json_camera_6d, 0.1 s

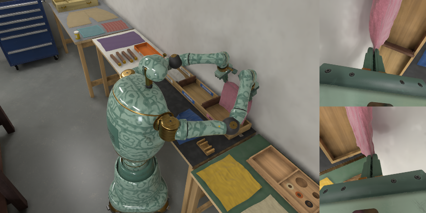R 546 -47 1387, 35 54 77, 79 -61 7, 2. L 439 -175 1522, 34 53 78, -79 61 -7, 3. Base. Camera 1155, 1 -73 -68
{"right": {"position": [0.546, -0.047, 1.387], "rotation": [-0.509, -0.577, 0.639, 0.787, -0.612, 0.074], "gripper": 0.002}, "left": {"position": [0.439, -0.175, 1.522], "rotation": [0.511, 0.587, -0.628, -0.788, 0.612, -0.070], "gripper": 0.003}, "base": [0.000, 0.000, 0.000]}

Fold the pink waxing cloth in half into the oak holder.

{"right": {"position": [0.539, -0.028, 1.400], "rotation": [-0.509, -0.580, 0.635, 0.794, -0.602, 0.087], "gripper": 0.000}, "left": {"position": [0.432, -0.155, 1.537], "rotation": [0.511, 0.586, -0.629, -0.797, 0.597, -0.092], "gripper": 0.005}, "base": [0.000, 0.000, 0.000]}
